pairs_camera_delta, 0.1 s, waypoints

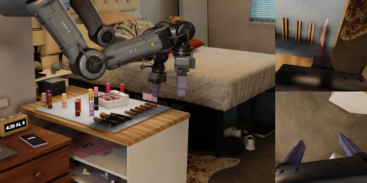R 154 -9 1475, 0 96 27, 5 -27 96, 94. L 91 14 2134, -9 94 34, 61 -22 77, 2. Base. Camera 1460, 0 -96 -27

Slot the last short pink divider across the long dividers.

R: position x=+0 y=+0 z=+0 | L: position x=-79 y=-39 z=+5 rotation rx=-0.3 ry=-28.7 rz=-10.1 grip=-2 | base forward=+0 left=+0 turn_left=+0.0
